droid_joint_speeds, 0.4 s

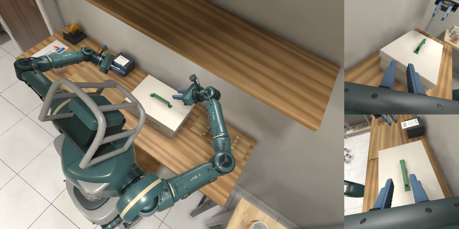R joints 90 20 -84 74 -51 64 -57, 500 73 255, -19 75 -64, 97 24 -1, 35. L joints 88 101 -106 100 -14 51 -93, 410 407 189, 57 -75 -34, -78 -63 7, 22. Torso joints 383. Base. Camera -29 -318 1149, 41 31 -86, 73 -67 11

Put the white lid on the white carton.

[0.01, 0.02, 0.01, 0.00, 0.01, 0.03, 0.00, 0.69, 0.00, 0.00, 0.00, 0.00, 0.00, 0.00, 0.00, 0.80, 0.000, 0.000, 0.000, 0.000]
